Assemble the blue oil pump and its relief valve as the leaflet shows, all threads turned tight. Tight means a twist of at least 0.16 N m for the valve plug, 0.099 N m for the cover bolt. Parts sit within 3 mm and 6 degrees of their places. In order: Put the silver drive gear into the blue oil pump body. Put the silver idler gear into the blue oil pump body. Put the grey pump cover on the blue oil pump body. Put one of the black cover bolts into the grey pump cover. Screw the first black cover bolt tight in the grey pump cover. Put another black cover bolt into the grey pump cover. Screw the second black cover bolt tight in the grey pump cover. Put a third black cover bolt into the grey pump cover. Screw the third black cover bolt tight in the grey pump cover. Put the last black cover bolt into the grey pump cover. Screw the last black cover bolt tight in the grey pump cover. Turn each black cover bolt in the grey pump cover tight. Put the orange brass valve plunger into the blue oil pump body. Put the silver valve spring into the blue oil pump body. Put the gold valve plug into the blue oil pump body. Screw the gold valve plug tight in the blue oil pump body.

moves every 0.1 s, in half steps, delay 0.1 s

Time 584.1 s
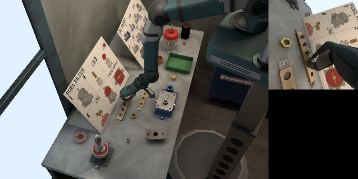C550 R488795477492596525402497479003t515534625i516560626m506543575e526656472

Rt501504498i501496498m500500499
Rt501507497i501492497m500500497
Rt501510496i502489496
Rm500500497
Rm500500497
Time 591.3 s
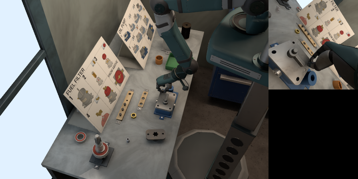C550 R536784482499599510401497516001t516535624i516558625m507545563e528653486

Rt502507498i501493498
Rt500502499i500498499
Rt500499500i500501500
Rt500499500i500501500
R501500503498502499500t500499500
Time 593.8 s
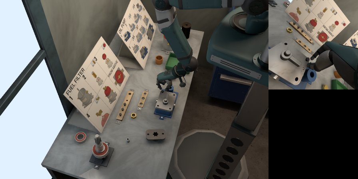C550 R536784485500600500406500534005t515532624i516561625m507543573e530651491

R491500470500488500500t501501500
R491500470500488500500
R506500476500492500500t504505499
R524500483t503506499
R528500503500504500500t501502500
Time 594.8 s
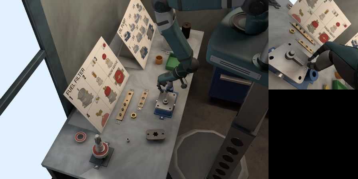C550 R539784484500600500406500534006t516532624i515563626m507543574e530653491

Ri500499500
hold
R496500503i500499500
R485500508t500505499i501494499m500500499
R471500508t499500500i500499500m499500500
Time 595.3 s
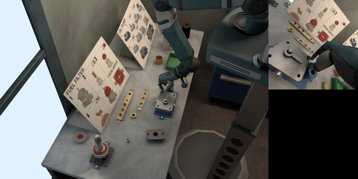C550 R539784484500600500406500534004t515532624i516560626m507543574e530653492

R469500482500490500500t500501500
R476500454500482500500m500500501
R501500455500484500500
R518500478500494500500
R529500517500510500500t502503500i500501500
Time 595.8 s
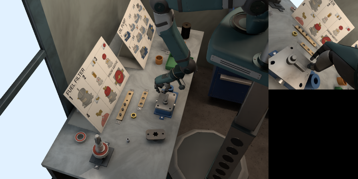C550 R535784478500600501403500525003t515533624i516559625m506543575e528652485

R524500546498520499500
R502500544498516499500t500498501
R482500522500504500500i500495499
R472500484502490501500
R478500455500482500500
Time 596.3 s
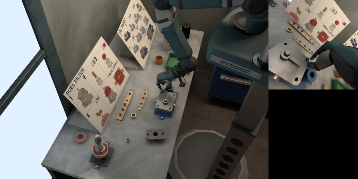C550 R535784485500600500406500533003t515533625i516560626m506543575e529651490

R500500457500484500500
R520498479500494500500t504505499
R530500516500510500500
R524500546500520500500
R501502546500516500500
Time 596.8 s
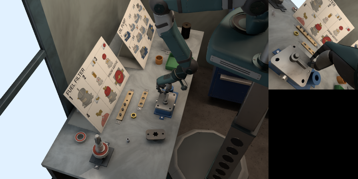C550 R537784481500600500404500529003t515535624i516564627m506543575e529652489

R483500525500506500500
R471500483500490500500
R477500452500482500500
R501500455500484500500
R520500479500494500500t506505499
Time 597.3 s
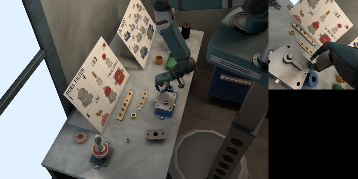C550 R534784480500600500404500526007t513530625i516560626m506543575e527651485

R531500518500510500500t502503499
R525500547500520500500
R502502544500516500500t499498501
R481500524
R470500484500492500500
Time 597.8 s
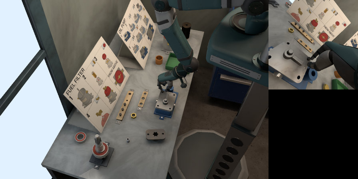C550 R538784485500600500406500534002t516535624i515561626m506543575e530652491

R476500454500482500500
R501500455500484500500
R521498477t506505499
R530500516500510500500t503503499
R525500547500520500500t501500500
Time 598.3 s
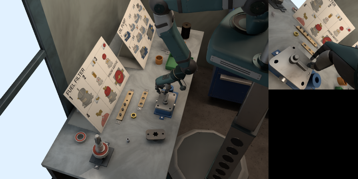C550 R536784478500600500403500526000t515537624i516560626m506543575e528652486

R501502546500516500500t500498501
R481502524
R470500484500490500500
R476500454501480498500
R501500455500484500500
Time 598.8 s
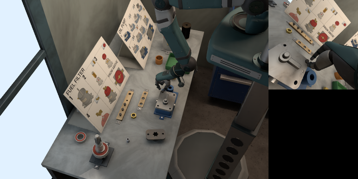C550 R534784483500600500405500530006t510530625i516560626m506543575e528651487

R523498478t506506499
R532500517500510500500
R525500547500520500500t500499500
R501502546500516500500
R481502524
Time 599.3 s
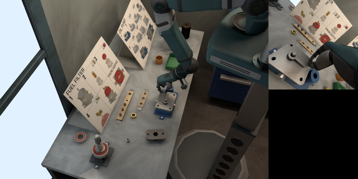C550 R538784484500600500406500533003t516535624i515563626m506543575e530652491

R470500484500490500500
R476500454500482500500
R501500455500484500500
R521500477500494500500t506506499
R532500517500510500500
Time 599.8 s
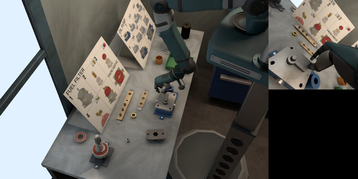C550 R535784478500600501403500525004t514532625i516560626m506543575e528652484

R526500545500520500500t501499500
R502500544500516500500
R481502524
R469500486500492500500
R476500454501482498500
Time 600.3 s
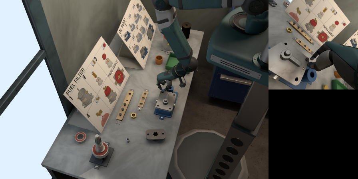C550 R536784485500600500406500534002t516534624i516560626m506543575e530652491

R501500455500484500500t502501500
R521500477t505506500
R532500517500510500500t502503500
R526500545500520500500t501499500
R502502544500516500500
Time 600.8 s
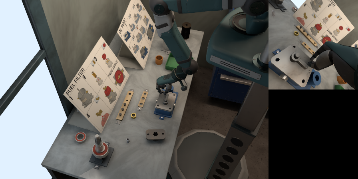C550 R537784480500600500404500528001t516536624i516560626m506543575e528652486

R481502524t499499500
R469500486500490500500
R476500454501480498500
R501500455500484500500
R523500478t507505499
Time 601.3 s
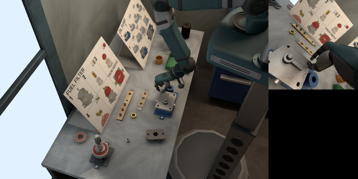C550 R534784481501600500404500528007t509529625i516560626m506543575e528651487

R532500517500510500500
R528500546498520499500t501499500
R520502540498518499500t500497501
Rt499499501
R503500504
